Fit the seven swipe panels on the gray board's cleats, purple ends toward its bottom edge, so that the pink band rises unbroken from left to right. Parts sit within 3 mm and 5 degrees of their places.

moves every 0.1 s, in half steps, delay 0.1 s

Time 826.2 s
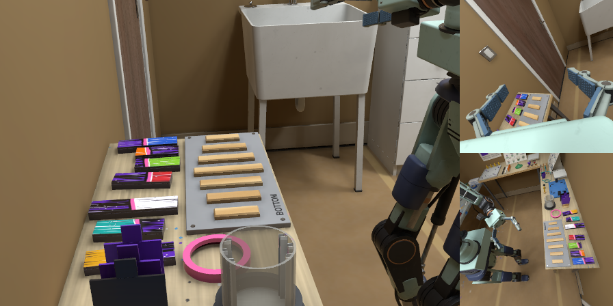C524 R552538505438529573578534553138e635441468

hold
R499502499
R489506494497498497500
R474516483496494493500
R458526474492488488500e488506489
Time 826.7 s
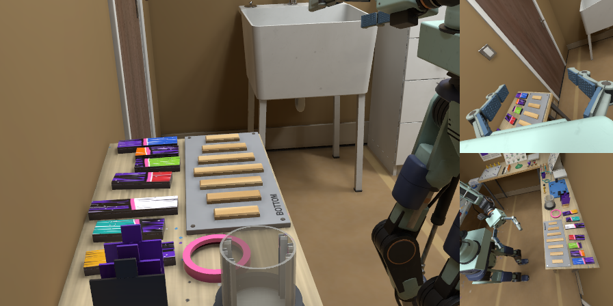C524 R550539504438531572578533554138e635441468

R441534461491482484500e485510486
R428540452491478481500e475510484
R413544444488472478500e468512483
R404544438487466477500e464510484
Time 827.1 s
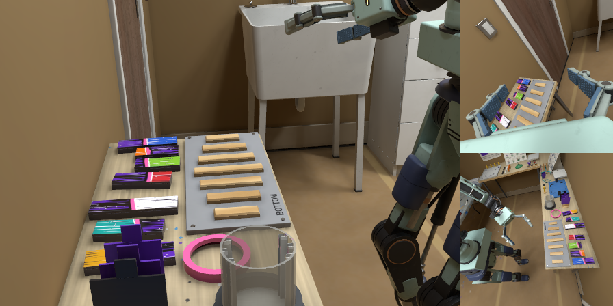C524 R536547495433543561574527562138e630443464

R398542433490460474500e458512483
R396538435493456474500e455516486
R396532437494452473500e453516486
R403526442496450474500e448518487
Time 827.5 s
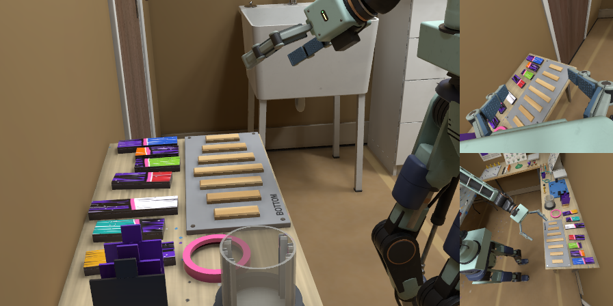C524 R514556481429559538557518580138e621447460

R414522451499448474500e450518489
R424520463501448475500e450522489
R438516475503450476500e451524490
R450510483504454478500e454522490
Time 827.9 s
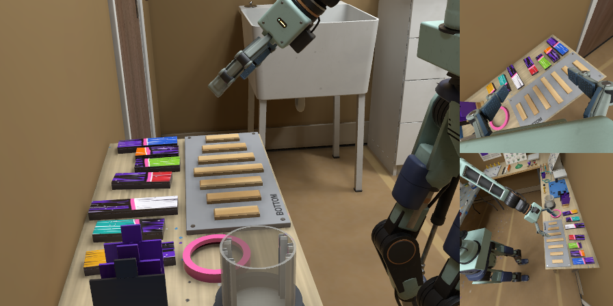C524 R496561472432573512526508596138e608450458

R463510495507458478500e455522495
R476510503505462479500e457516503
R485508508504468483500e461510508
R492506512504474486500e468508507
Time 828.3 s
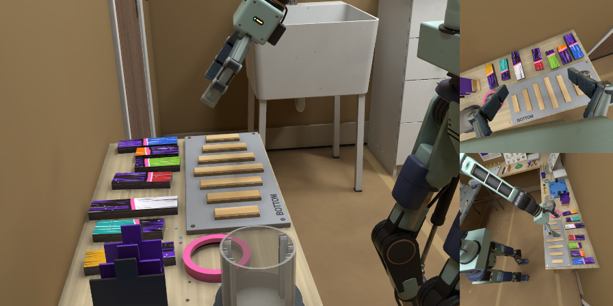C524 R488564471444583497497502600138e598455457

R495504510503482489500e476506506
R500502508502488493500e484504503
hold
hold
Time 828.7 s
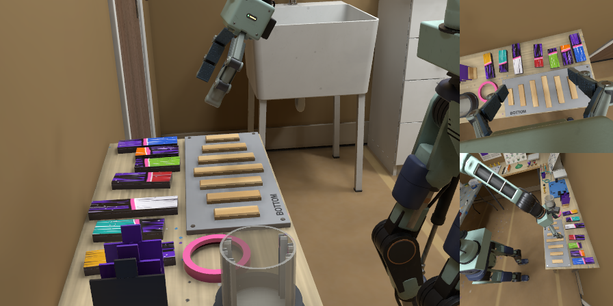C524 R487564473450586492484500599138e593457458

R500502500
hold
R499500501
hold
hold
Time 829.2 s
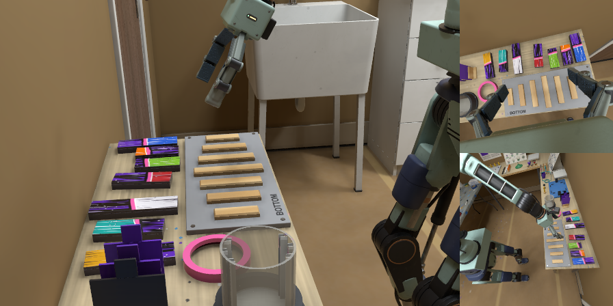C524 R487565473450586492484500599138e593457458

B501503500
B503507500
B505512500
B506518500
B508523500
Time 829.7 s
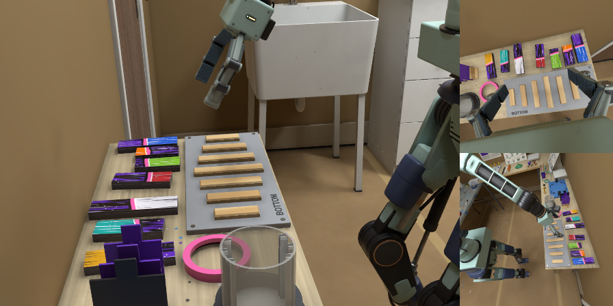C524 R487565470450586492484500599138e592457455

B509526500
B510529500
R500500500 B512532500
B513534500
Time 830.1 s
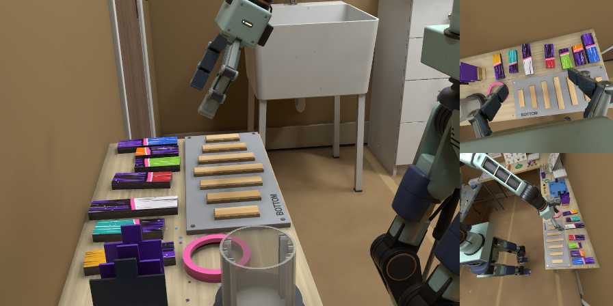C524 R485565459450586492484500599138e590457443

B513535500
B513536500
B513537500
B513536500
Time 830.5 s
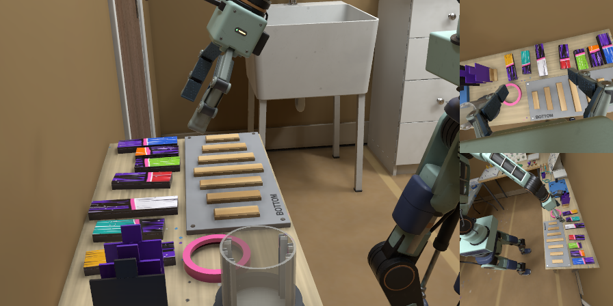C524 R482565442450586492484500599138e587457427

B512534500
B511531500
B510528500
B509524500
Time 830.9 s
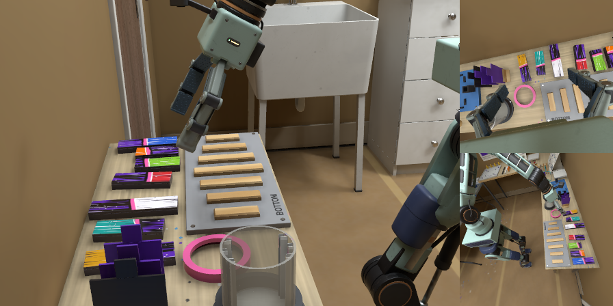C524 R479565426450586492484500599138e585457411

B507520500
B506516500
B504511500
B502505500
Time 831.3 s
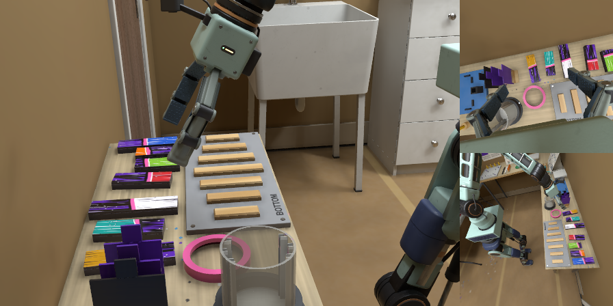C524 R478565417450586492484500599138e583457401

hold
hold
hold
hold
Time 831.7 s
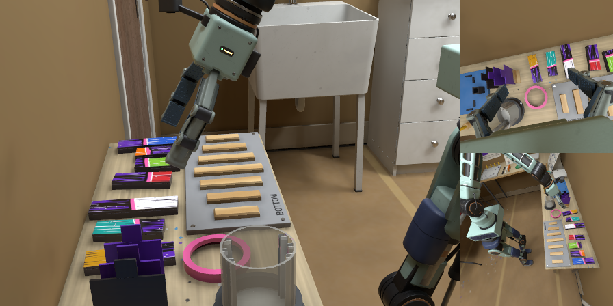C524 R477565416450586492484500599138e583457400

R479504492500500500460
R458512483500500500460
R449544481500500500460
R450574483500500500460
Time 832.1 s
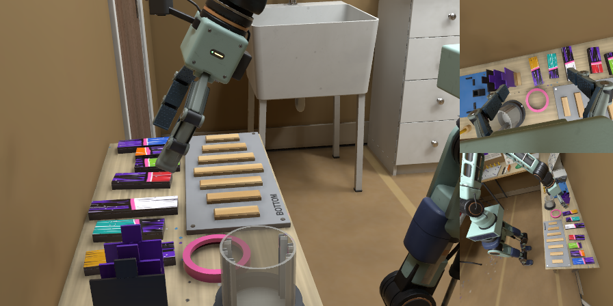C524 R473566414450586492484500599132e580460399

R457588485500500500460
R461590486500500500460e450570489
R469576490499500501460e461562489
R479558492499500501473e472544496
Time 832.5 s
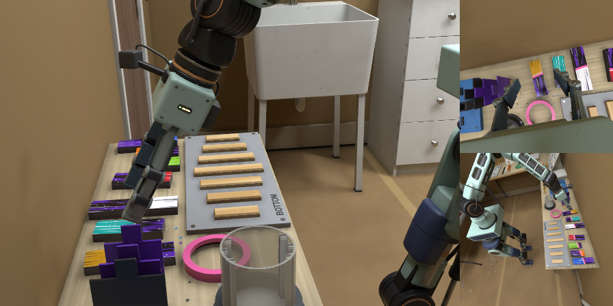C524 R463583410451587493484500599077e568474396

R490530495
hold
hold
hold
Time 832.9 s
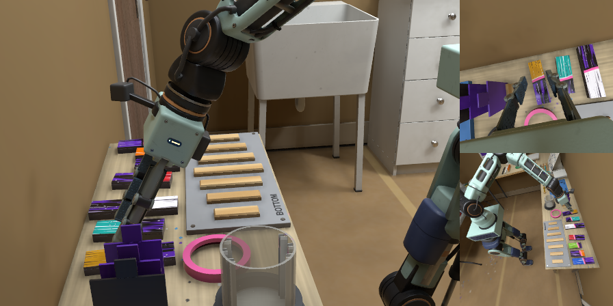C524 R460591409451587492484500599050e564480396

R500500500
R500514500
R503538500
R503552500
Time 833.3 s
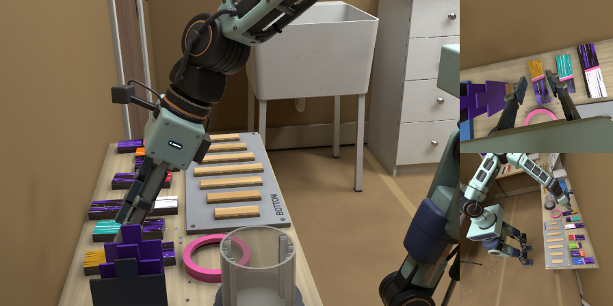C524 R461593409451587492484500599050e563481396

R501548501
R500532500
hold
R500502500
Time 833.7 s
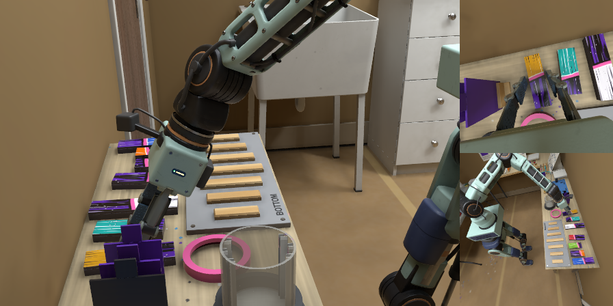C524 R461602409451587492485500599050e561486396

hold
hold
R500500500500500500460
R500500500501500501460
R500500500500500500460
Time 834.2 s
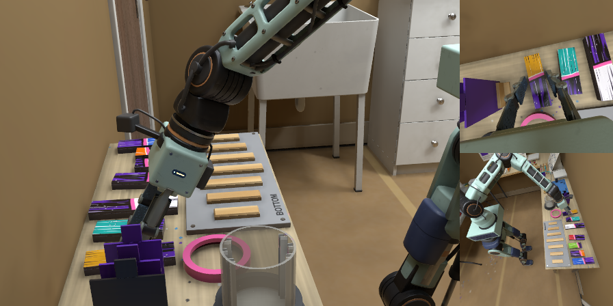C524 R461602409451587492485500599049e560487396

R500500500500500500460
hold
hold
hold
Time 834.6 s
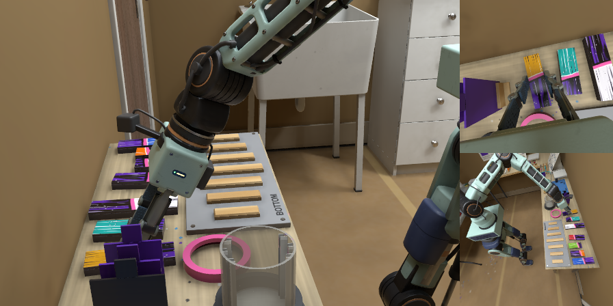C524 R461602409450586492484500599039e561487395

hold
R500486500
R500468500
R504454507e515470502
R512452522e515466505
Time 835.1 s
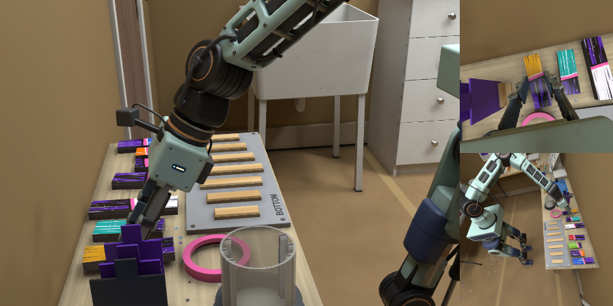C524 R461599409450586492485500599039e562484396

R525460558500502500500e508460515
R539474591e500460521
R546488609499502499500e492472524
R550496613499504499500e486484523
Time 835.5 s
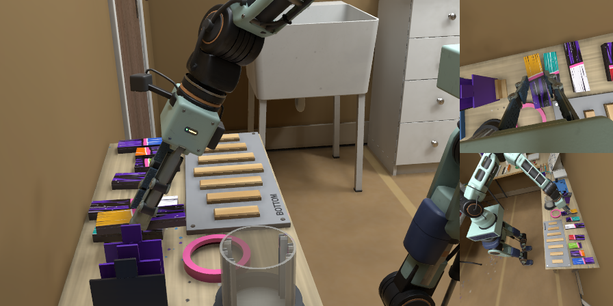C524 R466591421450586493485500599039e564476398

R550500613e480492523
R550500613501504499500e476500521
R549500615501504499500
R547500613
